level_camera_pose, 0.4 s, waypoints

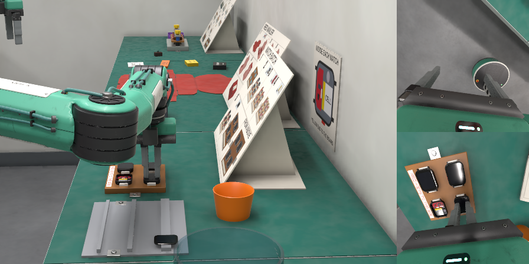R -103 500 1311, 1 100 0, 100 -1 4, 14. L -579 296 1951, 0 100 0, 47 0 -88, 110. Base. Camera 537, 0 30 96, 100 0 0
R474625578501600500600499504014 L355574738500600500547500412110 B500500500

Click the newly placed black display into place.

R474626578500600500600500504014 L356574738500600500547500412110
